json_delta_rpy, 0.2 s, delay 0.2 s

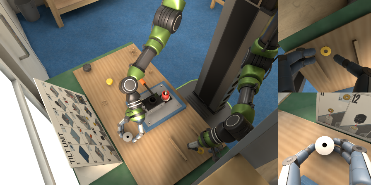R 686 136 36, 58 33 -75, 50 -87 0, 41, tips 0 -30 146, 12 28 146, -12 29 147. L 447 360 34, 1 0 -100, 87 -50 1, 40, tips 0 29 130, 12 -28 130, -12 -28 130. Base. Camera 793 457 886, -27 -49 -83, -85 53 -4

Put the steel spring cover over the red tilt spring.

{"right": {"grip": 0.19, "thumb": {"thumb_x": 0.0, "thumb_y": 12.0, "thumb_z": -3.7}, "index": {"index_x": 0.0, "index_y": -4.8, "index_z": -2.4}, "middle": {"middle_x": 0.0, "middle_y": -7.0, "middle_z": -2.4}}}
